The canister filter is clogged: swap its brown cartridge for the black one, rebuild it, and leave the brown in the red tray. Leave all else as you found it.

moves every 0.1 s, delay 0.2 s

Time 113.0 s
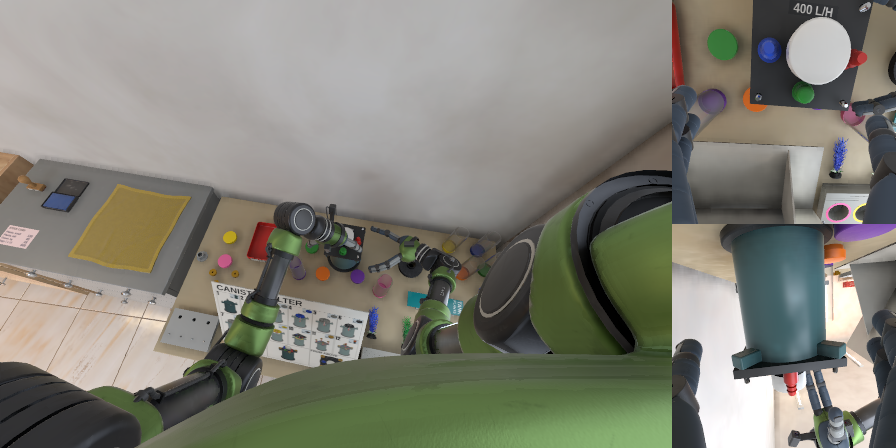C563 R540717338403523511489500401126t500425646i512574646m488574647e555652256 L507689330509598515598495479126t500575646i512426647m488426646e453651245 E486563

L518499530490500506500
L514501524492500505500
L509501516494500503500
hold
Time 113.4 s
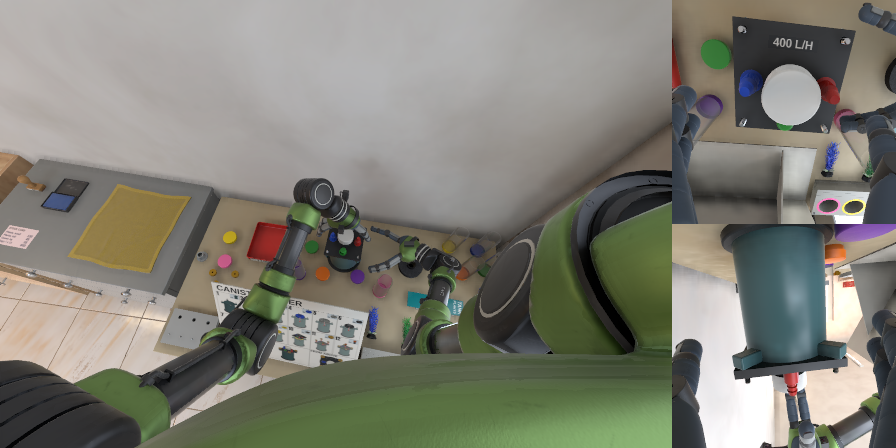C563 R539717337403523511489500401126t500425646i512574646m488574647e555652256 L514689340502600504598499480126t500575646i512426647m488426646e461647261 E486563

hold
L500500500
hold
hold
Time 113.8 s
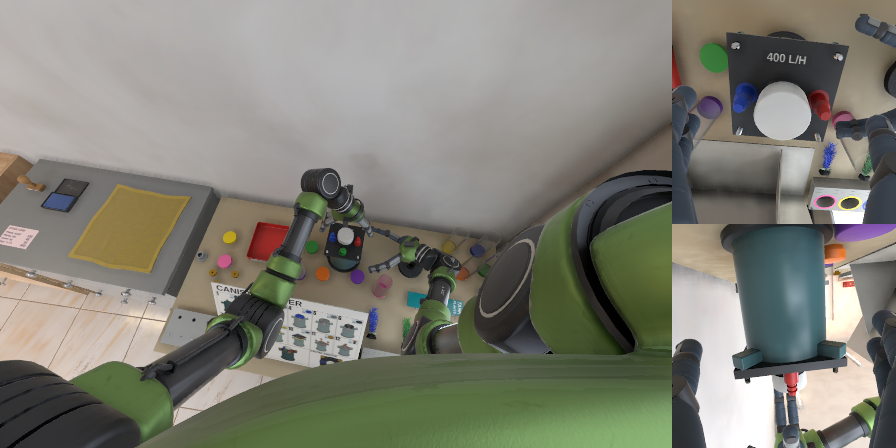C563 R539717337403523511489500401126t500425646i512574646m488574647e554652256 L515689343500600500598500480126t500575646i512426647m488426646e464644268 E486563

Rt500505500i500495500m500496500 L499504498
Rt500512500i500487500m500488500 L499511498
Ri500488500 L499523498500501500500
Rt500510499i500489500m500490499 L499533498
Rt500510499i500488500m500490499 L499536498
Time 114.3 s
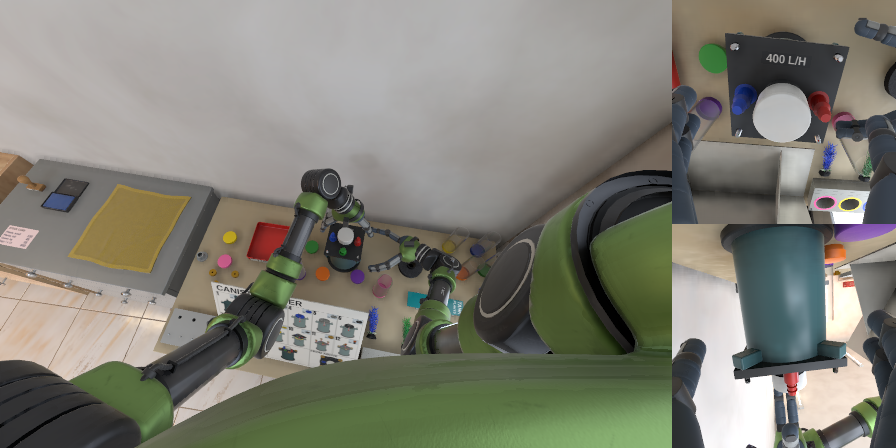C563 R539717337403523511489500401121t500430646i512568647m488569647e554652256 L515691343500600500598500480126t500575646i512426647m488426646e464644267 E486563

Rt500511500i500488500m500489500 L499535498501500500500
Rt500512500i500488500m500488500 L499527499
Rt500512500i500488500m500488500 L499519499
Rt500511500i500488500m500488500
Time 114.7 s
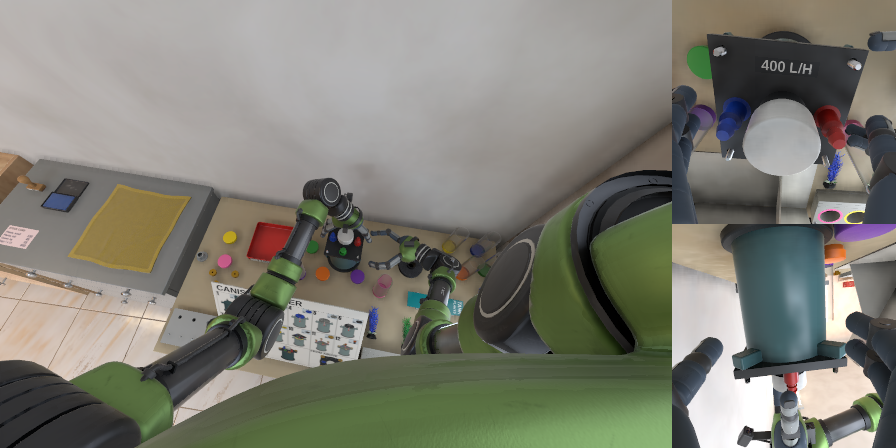C563 R540717337403523511489500401093t500444645i512553647m488555646e555652256 L515701343500600500598500479126t500575646i512426647m488426646e464644267 E486563

Rt500512500i500488500m500488500 L499504499
Rt500512500i500488500m500488500
Rt500512500i500489500m500488500
Rt500504500i500497500m500497500
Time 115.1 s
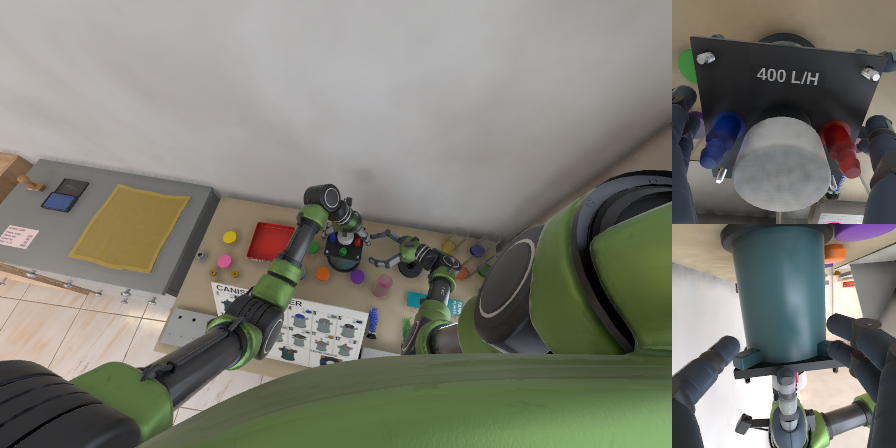C563 R540717337403523511489500401065t500458646i512539647m488541647e555652256 L515706343500600500598500479126t500575646i512426647m488426646e464644267 E486563

Rt500516496i500487497m500487497
Rt500503499i500497499m500498499
Rt500516495i500487497m500487497
Rt500497502i500503502m500501502 L499498497
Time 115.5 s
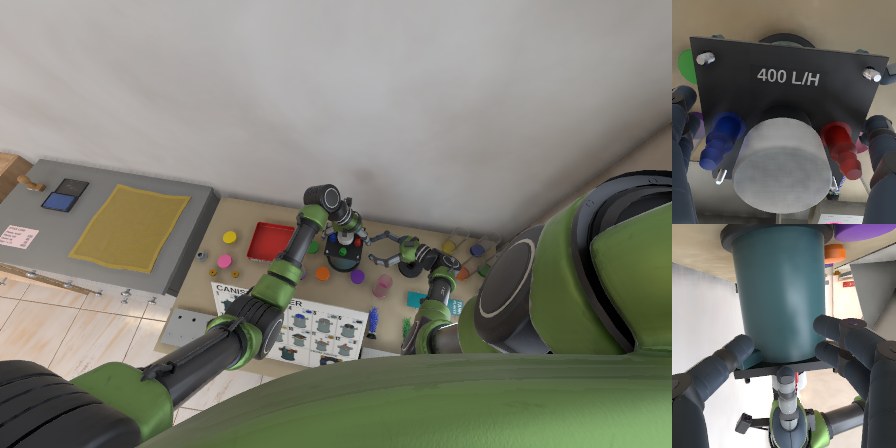C563 R540717337403523511489500401043t500469645i512529646m488530646e555652256 L515706343500600500598500479126t500575646i512426647m488426646e464644267 E486563

hold
Ri500506502m500505502
hold
hold
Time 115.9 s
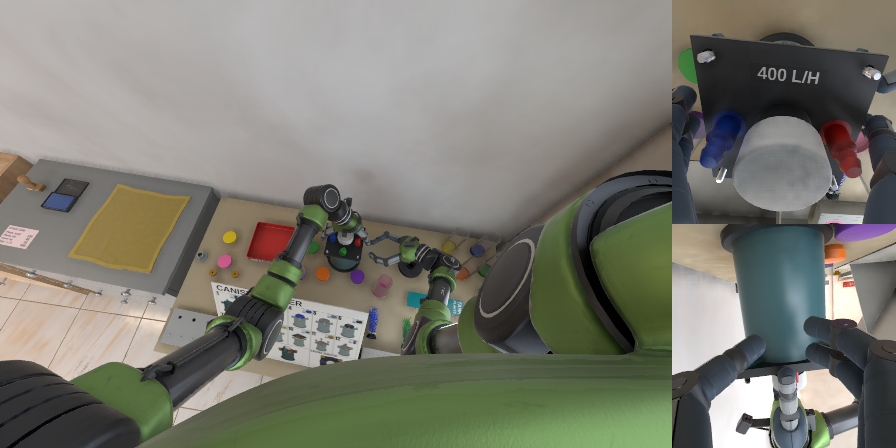C563 R540717337403523511489500401034t500475645i512525647m488525646e555652256 L515706342500600500598500479126t500575646i512426647m488426646e463644267 E486563

hold
Lt500491500i500508500m500509500
Lt500488500i500512500m500513500
Lt500489500i500511500m500512500
Lt500498500i500499500m500499500
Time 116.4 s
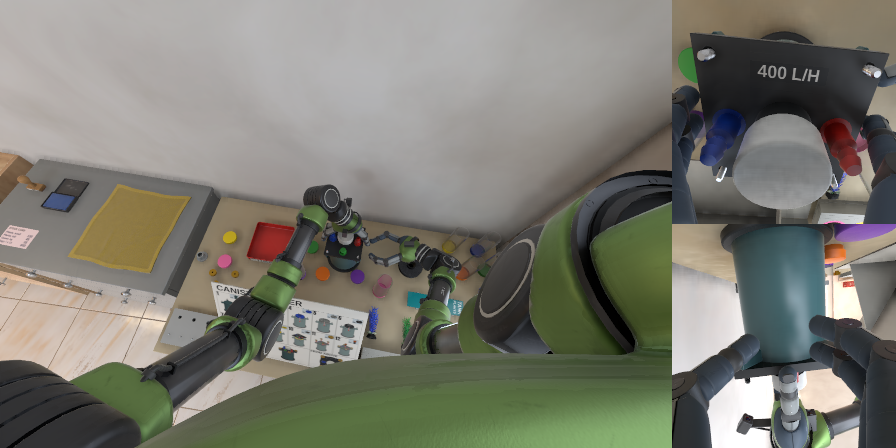C563 R540717337403523511489500401039t500472646i512528647m488528647e555652256 L515706342500600500598500479122t500570646i512431647m488431647e463644267 E486563

Lt500485504i500510503m500511503
Lt500468504i500524504m500525504
Lt500456501i500536503m500536503
Lm500536503
